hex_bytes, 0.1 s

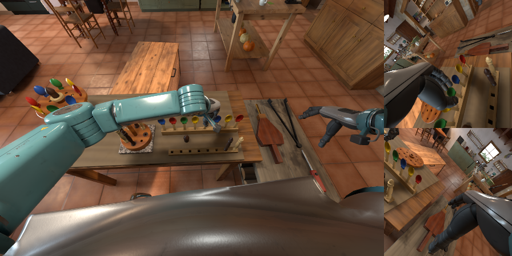R 432 415 248, 0 100 0, -13 0 99, 96, tips 15 -12 123, 21 106 124, 4 106 125. L 71 451 313, -1 100 0, -58 -1 -82, 27, tips 15 -26 124, 21 -68 125, 4 -68 125. Base. Camera 682, 0 85 52, 100 0 0

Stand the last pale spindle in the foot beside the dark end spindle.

80080080080080080000080080080080080080080080080090C7878407F87F9856B5C800800800800800800800800800800800800
